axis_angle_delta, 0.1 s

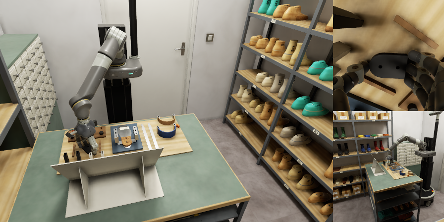R 641 -214 32, 0 0 -100, -87 -48 1, 73, tips 0 -51 176, 30 46 178, 0 46 178, -30 45 178. Base. Camera 1594 -71 858, -80 25 -55, 27 96 4

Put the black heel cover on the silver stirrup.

position: 0.0 0.1 0.6; rotation: 0.72 -0.68 0.13 0.3; gripper: 5.8; thumb: 0.0 1.0 -0.1; index: 0.0 -0.8 -0.1; middle: 0.0 -0.7 -0.1; ring: 0.0 -0.5 -0.1
base: 0.0 0.0 0.0
